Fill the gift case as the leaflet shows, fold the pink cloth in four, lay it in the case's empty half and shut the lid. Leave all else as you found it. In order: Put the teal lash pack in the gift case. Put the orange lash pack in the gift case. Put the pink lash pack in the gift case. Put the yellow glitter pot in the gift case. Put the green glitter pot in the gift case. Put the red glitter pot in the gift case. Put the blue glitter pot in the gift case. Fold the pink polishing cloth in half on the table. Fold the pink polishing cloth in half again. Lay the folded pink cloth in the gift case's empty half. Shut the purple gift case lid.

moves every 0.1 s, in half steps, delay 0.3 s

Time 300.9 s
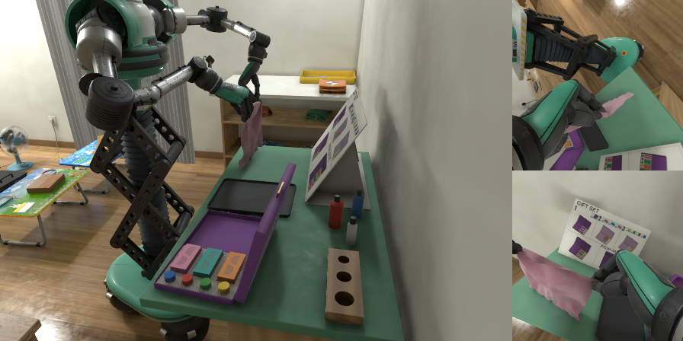C526 R491587527522593530597483480000t513540625i520549625m504548626r487547622l472549609e416551442 L502586577538583459590456494000t509457624i520453625m504447627r487453622l473451610e460518658

R543526491494502501500 L544528489504498499500e525506461
R544526489e523506513 L544528489504498499500
R544526489496500499500 L544526489504496499500
R546526490494500501500 L541526491504496499500
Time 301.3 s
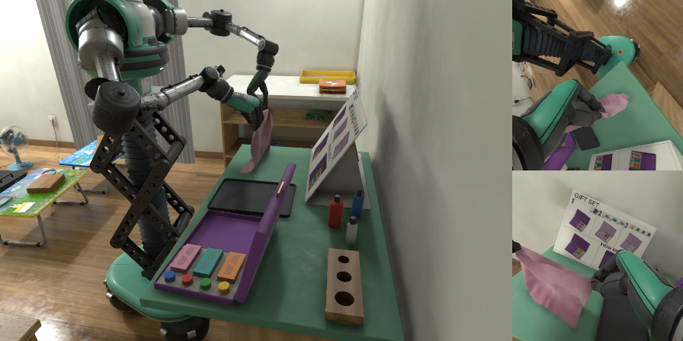C526 R500594526522594526597483480000t513540625i520549625m504548626r487547622l472549609e419554446 L510593575539584463590456495000t509457624i520453625m504447627r487453622l473451610e465520651

R544528489 L543526491504496499500
R544526489496502499500 L543528491
R544526489 L543528491
R544526489 L543528491
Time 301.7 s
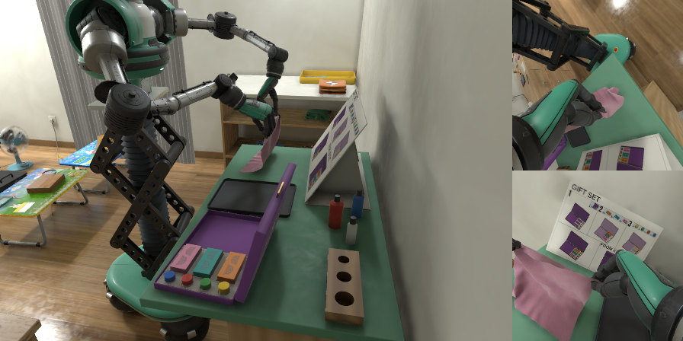C526 R510600523521595523597484480000t513540625i520549625m504548626r487547622l472549609e424556449 L520599573540585466590456495000t509458624i520453625m504447627r487453622l473451610e469524642

R544526489 L543526491
R544526489 L543528491
R544528487 L543528491
R544526487 L543528491
